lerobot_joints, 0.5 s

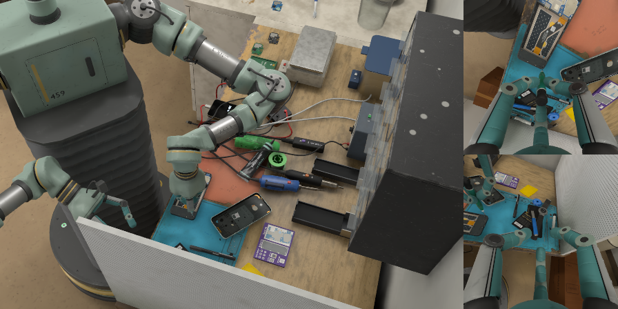R joints 78 31 -126 142 15 -94 -131, 411 -30 142, 71 50 -50, 49 -86 -15, 36, tips 0 -26 146, 23 13 147, -22 12 146. L joints 67 40 -82 124 109 -115 40, 388 158 99, 0 0 -100, -17 99 0, 6, tips 0 14 146, 10 -5 147, -8 -3 146. Torso joints 376. Base. Camera 1015 -79 1259, -50 29 -82, 48 87 1
{"right_j1.pos": 77.8, "right_j2.pos": 31.1, "right_j3.pos": -126.3, "right_j4.pos": 142.4, "right_j5.pos": 15.1, "right_j6.pos": -94.2, "right_j7.pos": -130.7, "right_grip.pos": 25, "right_thumb_x.pos": 0.0, "right_thumb_y.pos": -25.9, "right_thumb_z.pos": 146.5, "right_index_x.pos": 22.8, "right_index_y.pos": 13.1, "right_index_z.pos": 146.8, "right_middle_x.pos": -21.7, "right_middle_y.pos": 12.5, "right_middle_z.pos": 146.2, "left_j1.pos": 66.9, "left_j2.pos": 40.2, "left_j3.pos": -81.8, "left_j4.pos": 124.1, "left_j5.pos": 109.4, "left_j6.pos": -114.9, "left_j7.pos": 39.7, "left_grip.pos": 4, "left_thumb_x.pos": 0.0, "left_thumb_y.pos": 13.9, "left_thumb_z.pos": 146.0, "left_index_x.pos": 9.5, "left_index_y.pos": -4.7, "left_index_z.pos": 146.5, "left_middle_x.pos": -7.9, "left_middle_y.pos": -3.4, "left_middle_z.pos": 145.6, "t1.pos": 376.1, "forward.pos": 0.0, "left.pos": 0.0, "turn_left.pos": 0.0}

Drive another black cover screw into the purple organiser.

{"right_j1.pos": 77.7, "right_j2.pos": 31.1, "right_j3.pos": -126.4, "right_j4.pos": 142.3, "right_j5.pos": 15.0, "right_j6.pos": -94.1, "right_j7.pos": -130.7, "right_grip.pos": 25, "right_thumb_x.pos": 0.0, "right_thumb_y.pos": -25.4, "right_thumb_z.pos": 146.1, "right_index_x.pos": 22.3, "right_index_y.pos": 13.2, "right_index_z.pos": 146.2, "right_middle_x.pos": -21.9, "right_middle_y.pos": 12.5, "right_middle_z.pos": 146.2, "left_j1.pos": 60.0, "left_j2.pos": 39.9, "left_j3.pos": -73.2, "left_j4.pos": 124.7, "left_j5.pos": 112.2, "left_j6.pos": -123.9, "left_j7.pos": -29.4, "left_grip.pos": 24, "left_thumb_x.pos": 0.0, "left_thumb_y.pos": -18.9, "left_thumb_z.pos": 122.1, "left_index_x.pos": -21.3, "left_index_y.pos": 18.2, "left_index_z.pos": 116.7, "left_middle_x.pos": 20.1, "left_middle_y.pos": 19.6, "left_middle_z.pos": 117.7, "t1.pos": 376.7, "forward.pos": -0.1, "left.pos": 0.1, "turn_left.pos": 0.0}
